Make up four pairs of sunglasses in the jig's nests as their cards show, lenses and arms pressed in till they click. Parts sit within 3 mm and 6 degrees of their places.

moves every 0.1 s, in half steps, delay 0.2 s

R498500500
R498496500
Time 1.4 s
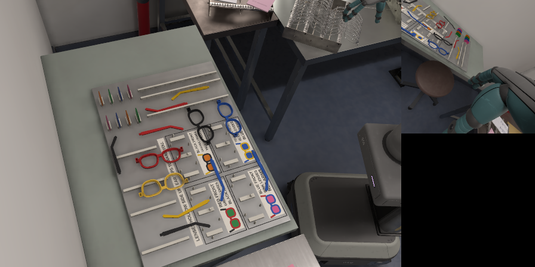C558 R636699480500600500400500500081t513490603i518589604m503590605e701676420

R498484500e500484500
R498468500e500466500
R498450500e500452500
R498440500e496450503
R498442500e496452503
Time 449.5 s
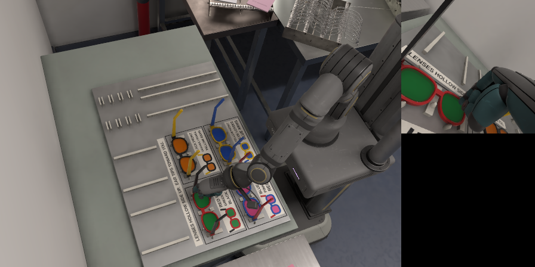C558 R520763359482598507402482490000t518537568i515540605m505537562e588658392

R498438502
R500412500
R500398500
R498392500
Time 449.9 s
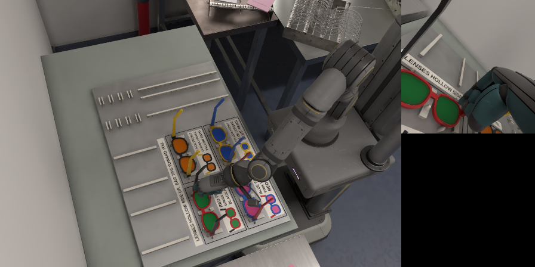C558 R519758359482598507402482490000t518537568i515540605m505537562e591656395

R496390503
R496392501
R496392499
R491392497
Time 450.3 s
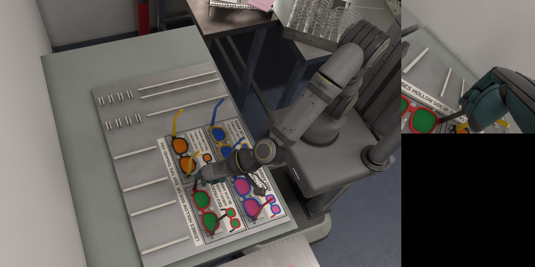C558 R519739359482598507402482490000t518537568i515540605m505537562e599651406

R490396498
R490408498
R492426499
R494456499
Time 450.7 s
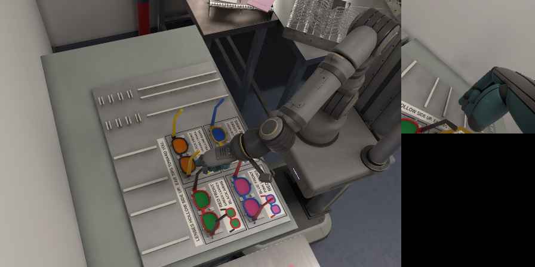C558 R518719358482598507402482490000t518537568i515540605m505537562e604650413

hold
hold
hold
R498500502
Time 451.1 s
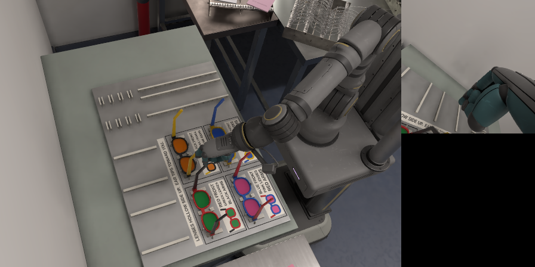C558 R517709358482598507402483490000t518537568i515540605m505537562e605650414

hold
R496500503
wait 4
Rt500500506i499507502m500500503
Rt498493525i499523504m499503519
Rt496473535i501538501m498522536
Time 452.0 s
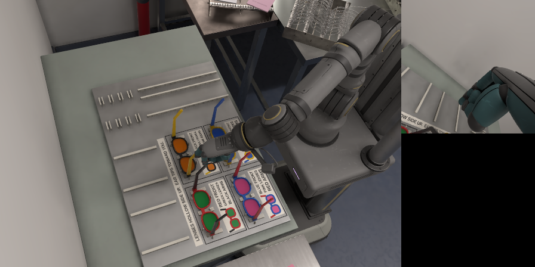C558 R517710358482598507402482490000t518537568i515540605m505537562e605650414

Rt496457528i502539498m499544537
Rt497461512i502528495m499544522
Rt499475500i502515496m500532506
Ri503507498m500516500
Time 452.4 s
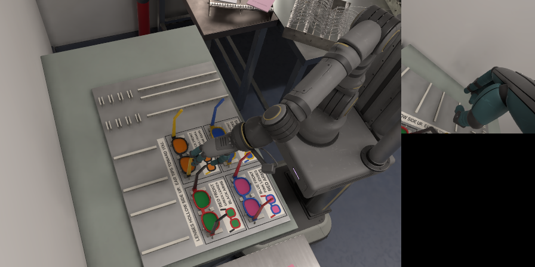C558 R517710358482598507402482490054t513506605i515579607m504566603e605650414

hold
hold
hold
hold
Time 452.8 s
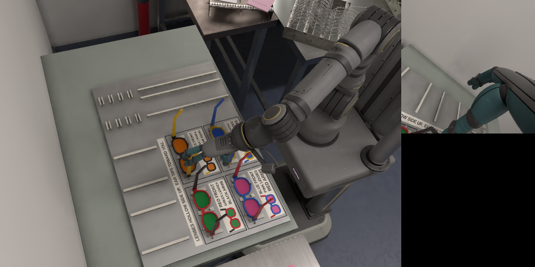C558 R517710358482598507402482490081t513490603i518587605m503589605e605650414

hold
hold
hold
hold
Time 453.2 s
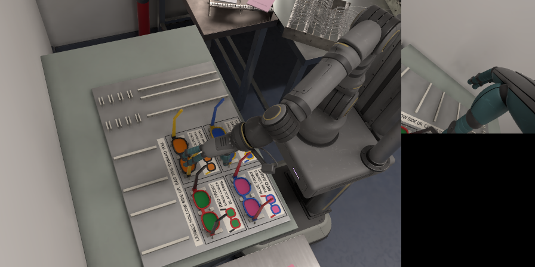C558 R517710358482598507402482490081t513490603i518588605m503589605e605650414

hold
hold
hold
hold
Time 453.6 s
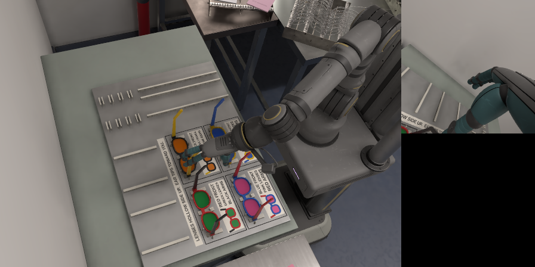C558 R517710358482598507402482490081t513490603i518588605m503589605e605650414

done
